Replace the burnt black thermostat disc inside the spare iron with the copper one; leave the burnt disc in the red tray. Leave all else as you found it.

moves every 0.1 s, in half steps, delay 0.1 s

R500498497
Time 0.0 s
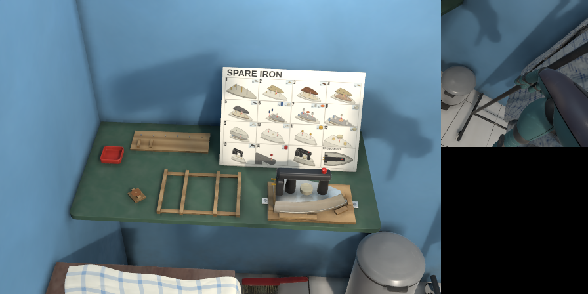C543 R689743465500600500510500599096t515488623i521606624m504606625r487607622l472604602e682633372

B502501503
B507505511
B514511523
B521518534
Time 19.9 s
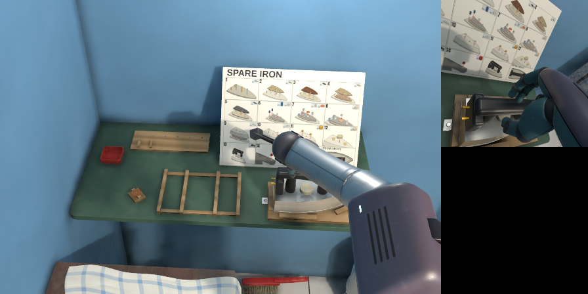C543 R552758503501599512549490586037t515522624i524574625m506574624r490540566l479539559e577682397

R528494520481430497500
R522494517486442498500
R518494513490456499500
R509496508496474499500
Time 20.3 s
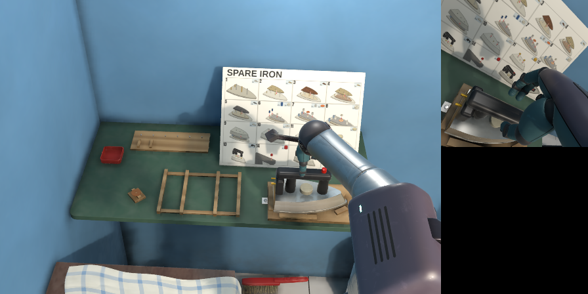C543 R556757506500600501512499599044t515517624i524576625m506576625r490540566l479539559e578682395

hold
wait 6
R500500497
hold
hold
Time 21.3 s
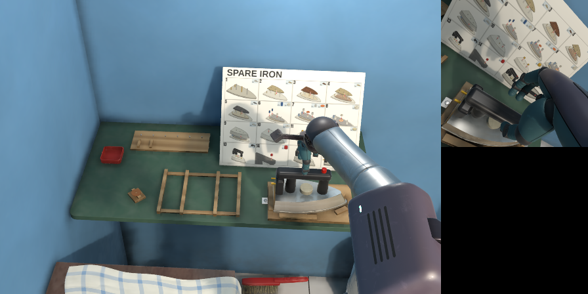C543 R556757506500600500507500600044t515517624i524576625m506576625r490540566l479539559e578682395

R500500500
hold
hold
R503516500
R504532498
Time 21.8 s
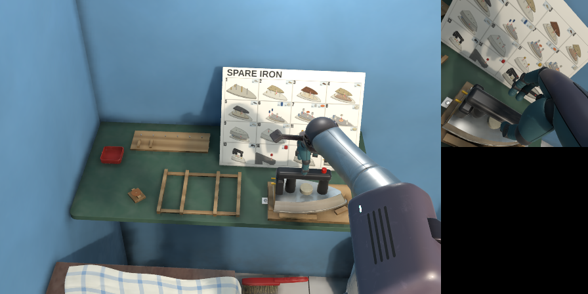C543 R556757506500600500507500600044t515517624i524576625m506576625r490540566l479539559e578682395

R504546498
R503546500
R501534499
hold
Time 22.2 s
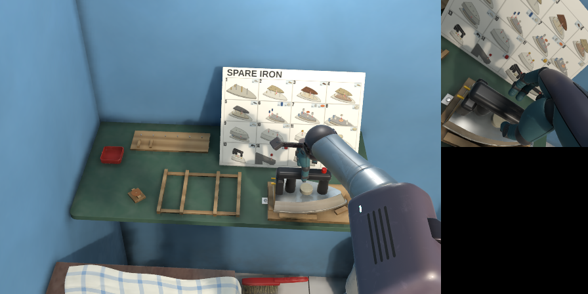C543 R556764506500600500507500600044t515517624i524576625m506576625r490540566l479539559e576681397

hold
Rt500505500i500495500m500495500
hold
Rm500495500
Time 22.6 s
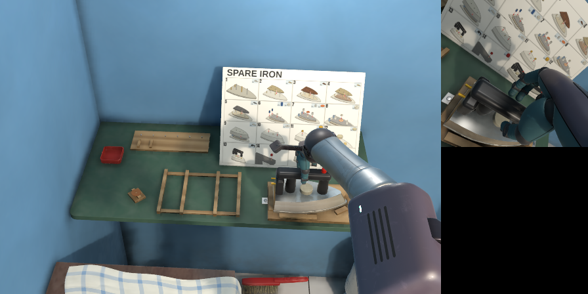C543 R556765506500600500507500600039t515519624i524574625m506574625r490540566l479539559e576681398

Rt500504500i500496500m500495500
Ri500496500m500495500
Ri500496500m500495500
Rt500503500i499498500m500501500
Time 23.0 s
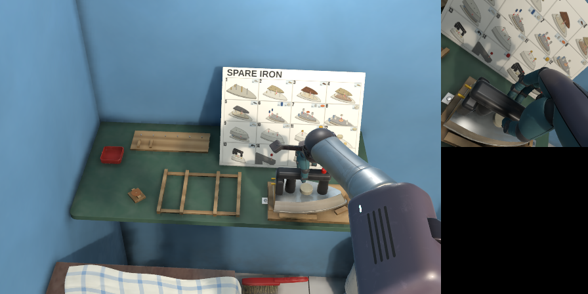C543 R556765506500600500507500600030t515523624i524569625m506569626r490540566l479539559e576681398

Rm500498499
Rt501511498i499495499m500494498r500500497l500500498
Rt502517495i499491497m500490496l501500497
Rt502518495i499490497m499490496r500500497
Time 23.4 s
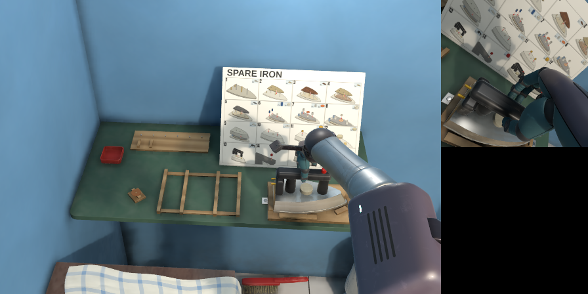C543 R556765506500600500507500600028t515525624i524568625m506568625r490540565l478539558e576681398

Rt502519495i499490497m499489496r500500497l501501497
Ri499490498r500500497
Rr500500497l500500498
Rr500500497l500500498
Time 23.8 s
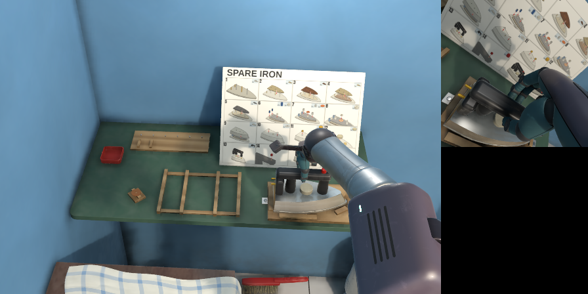C543 R556765506500600500507500600027t515526624i524567625m506567625r490540561l479540555e576681398

hold
Rm500490497r500501497l500501498
R500498500
R500494500
R500488500t501519495r499501499l500501499
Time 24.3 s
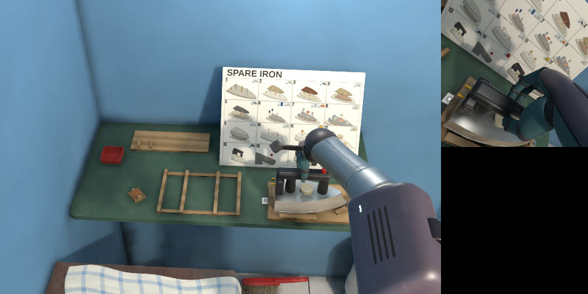C543 R556765506500600500507500600027t515525624i524567625m507567625r490541557l478541552e576681398

R503486500
R503486500
Rr500501499
hold
